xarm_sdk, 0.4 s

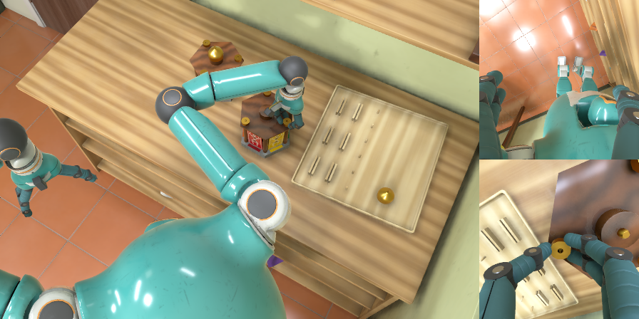R 330 -462 146, 0 0 -100, 98 20 0, 14, tips 0 -16 145, 12 14 146, -12 16 146. L 300 146 377, 0 0 -100, 0 -100 0, 126, tips 0 75 145, 12 -74 147, -12 -74 147. Base. Camera -225 -51 1257, 41 -19 -89, -47 -88 -3
right.set_servo_cartesian([329.5, -461.7, 145.6, 179.9, -0.1, 101.7])
right.set_gripper_position(96)
right.move_thumb(0.0, -16.4, 145.3)
right.move_index(11.5, 13.8, 145.6)
right.move_middle(-11.5, 16.2, 146.1)
left.set_servo_cartesian([300.1, 145.7, 376.7, -179.9, -0.1, 0.0])
left.set_gripper_position(850)
left.move_thumb(0.0, 75.1, 145.4)
left.move_index(11.5, -74.1, 146.5)
left.move_middle(-11.5, -74.1, 146.5)
base.move(0.0, 0.0, 0.0)

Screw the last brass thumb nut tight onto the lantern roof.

right.set_servo_cartesian([330.9, -460.4, 144.6, 180.1, -0.4, 51.5])
right.set_gripper_position(4)
right.move_thumb(0.0, -1.9, 139.3)
right.move_index(11.5, 5.0, 142.3)
right.move_middle(-11.5, 3.7, 141.5)
left.set_servo_cartesian([299.9, 146.1, 376.5, -179.9, -0.1, 0.0])
base.move(-0.1, 0.0, 0.0)
